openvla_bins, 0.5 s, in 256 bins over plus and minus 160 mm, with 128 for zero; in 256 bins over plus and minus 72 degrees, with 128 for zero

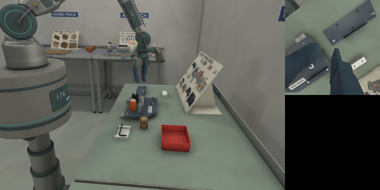R 1 -95 1144, 0 86 52, 82 -29 49, 30. Base. Camera 1324, 1 -92 -38

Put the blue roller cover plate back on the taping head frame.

146 133 209 116 177 154 85 128 128 128
